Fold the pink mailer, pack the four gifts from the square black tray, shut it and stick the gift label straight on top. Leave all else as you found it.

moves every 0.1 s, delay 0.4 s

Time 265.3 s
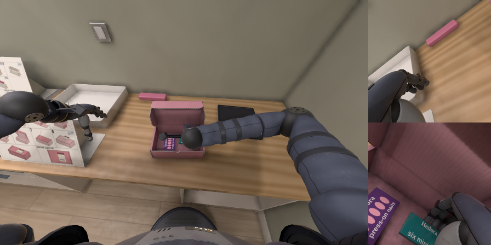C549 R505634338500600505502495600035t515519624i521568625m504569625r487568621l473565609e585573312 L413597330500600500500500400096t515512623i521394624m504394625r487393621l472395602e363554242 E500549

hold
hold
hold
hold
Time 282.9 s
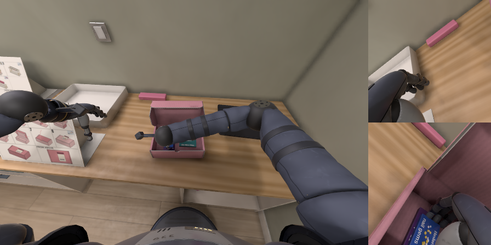C549 R481636338500600500500500600055t515510624i521579625m504580625r487578622l472575609e560568318 L413596330500600500500500400096t515512623i521394624m504394625r487393621l472395602e363554243 E500549

hold
Rt501519498
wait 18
Rt501514499i499493499m500496499r500498500
Rt500504500i500498500m500499500r500499500
Rt500499500i500501500m500501500r500501500l500501500
Rt500498500i500502500m500502500r500503500l500503500
Rt500497500i500504500m500504500r500504500l500504500
Rt500497500i500506500m500506500r500506500l500506500
Rt500495500i500509500m500508500r500508500l500513499
Rt500497500i500510500m500508500
Rt501500500i500509500m500507501
Rt500502500i500506500
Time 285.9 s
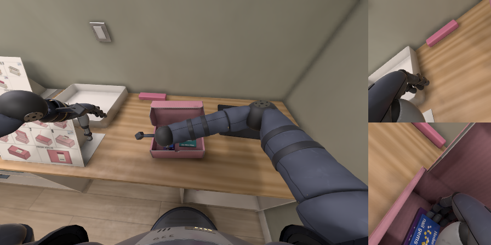C549 R481636338500600500500500600060t515506624i521581625m504582625r487581622l472579609e560568318 L413596330500600500500500400096t515512623i521394624m504394625r487393621l472395602e363554243 E500549

Ri500501500
Ri500497500m501504501l500499501
R501501500
R501499500500500500500i500497500l500499500
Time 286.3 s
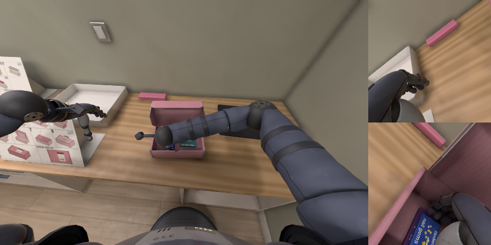C549 R481636338500600501500499600071t515504624i521592625m504588625r487589622l472591608e560568318 L413596330500600500500500400096t515512623i521394624m504394625r487393621l472395602e363554243 E500549

R500494500501500500500m500504501e500493501
R500481498503500500500m500501501l500502499e500486502
R500469495506500500500m499497500e501481503
R502464488511500500500
R504463481514500500500
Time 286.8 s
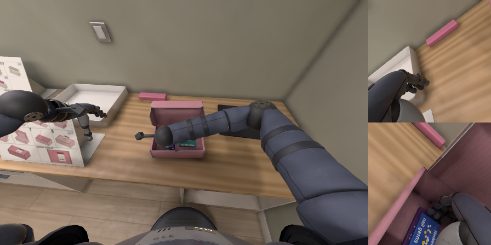C549 R481636338500600501500499600070t515505624i521589625m505591625r487589622l473588610e560567318 L413596330500600500500500400096t515512623i521394624m504394625r487393621l472395602e363554243 E500549

R506464473510500500500
R508467467m500499500e497483501
R512473463499500499500
R520482464495499499500
